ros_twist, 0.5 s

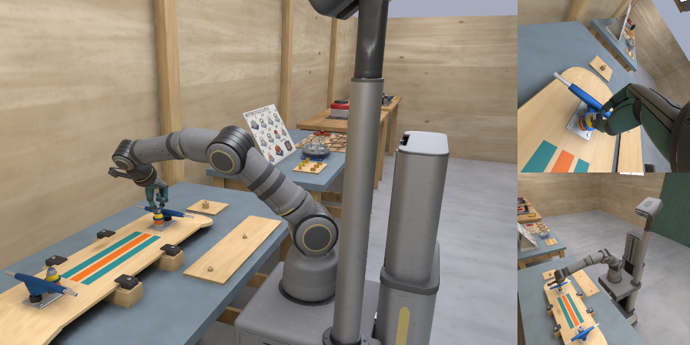R 542 -58 112, 1 0 -100, -15 -99 0, 3, tips 12 28 104, 13 50 105, 6 37 53. Base. Camera -159 841 559, 37 -88 -29, -92 -39 1

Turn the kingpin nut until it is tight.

twist: {linear: {x: 0.000, y: 0.000, z: 0.000}, angular: {x: 0.01, y: 0.00, z: -0.07}}
gripper: {position: 0.000}
thumb: {thumb_x: 0.000, thumb_y: 0.000, thumb_z: 0.000}
index: {index_x: 0.000, index_y: 0.000, index_z: 0.000}
middle: {middle_x: 0.000, middle_y: 0.000, middle_z: 0.000}
cmd_vel: {linear: {x: 0.000, y: 0.000}, angular: {z: 0.000}}
